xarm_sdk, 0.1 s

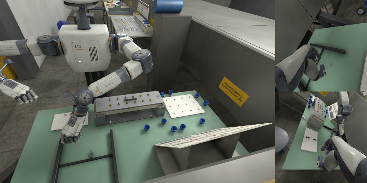R 395 -296 175, 0 0 -100, 34 94 0, 10, tips 18 29 106, 18 65 108, 7 44 74, -10 40 66, -22 39 59. L 588 -83 82, 0 0 -100, -77 64 0, 12, tips 18 -28 106, 18 -66 108, 6 -43 74, -10 -40 66, -22 -39 59. Base. Camera 990 97 690, -73 21 -65, 24 97 5
right.set_servo_cartesian([395.5, -295.9, 174.6, -179.9, 0.1, 160.0])
right.set_gripper_position(88)
right.move_thumb(17.5, 29.3, 106.1)
right.move_index(17.6, 64.6, 107.7)
right.move_middle(6.5, 43.9, 74.0)
right.move_ring(-10.2, 40.0, 66.2)
right.move_little(-21.8, 38.9, 59.4)
left.set_servo_cartesian([587.7, -83.4, 81.8, 179.7, 0.0, -130.0])
left.set_gripper_position(102)
left.move_thumb(17.5, -28.0, 106.1)
left.move_index(17.6, -65.7, 108.0)
left.move_middle(6.4, -43.5, 73.8)
left.move_ring(-9.9, -40.0, 66.1)
left.move_little(-21.5, -39.0, 59.5)
base.move(0.0, 0.0, 0.0)

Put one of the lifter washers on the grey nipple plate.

right.set_servo_cartesian([395.3, -295.1, 173.5, -179.8, 0.2, 160.0])
right.set_gripper_position(87)
right.move_index(17.9, 64.5, 108.0)
right.move_middle(6.5, 43.2, 73.3)
right.move_ring(-10.2, 40.0, 65.9)
right.move_little(-21.2, 39.3, 59.1)
left.set_servo_cartesian([589.6, -87.0, 41.9, 180.2, 0.1, -129.9])
left.move_thumb(17.5, -27.9, 106.1)
left.move_middle(6.4, -43.3, 73.0)
left.move_ring(-10.0, -40.5, 65.9)
left.move_little(-21.3, -38.9, 59.5)
